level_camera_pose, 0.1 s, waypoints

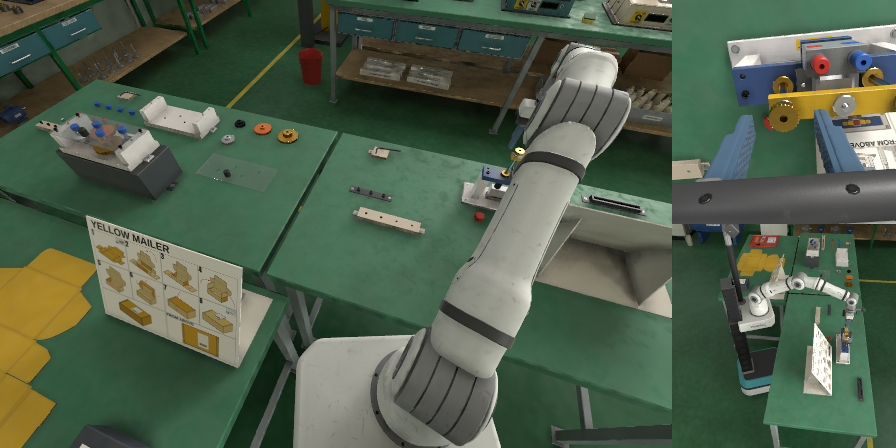R 526 533 669, 1 100 0, 94 0 -34, 48. Base. Head -2 53. Camera 764, 0 80 60, 100 0 0
R631633417501600500594500466048 B500500500 E500500

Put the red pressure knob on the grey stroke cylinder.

R630627416501600500595499467048 B501500500 E505501
